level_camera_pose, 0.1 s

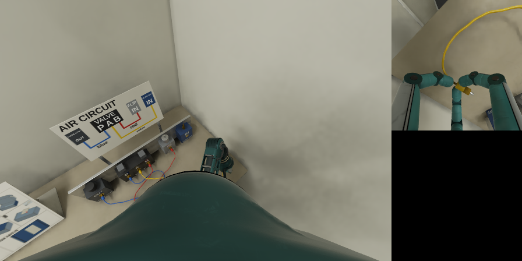R 122 812 271, -9 99 8, -87 -12 48, 13, tips 0 -16 134, 12 7 136, -13 7 136. Base. Camera 1672, 0 85 53, 100 0 0
R531703318491599508413488548013t500500500i500500500m500500500 B500500500

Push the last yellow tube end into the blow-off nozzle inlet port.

R526697324488599513416484551000t500501500i492495495m509495495
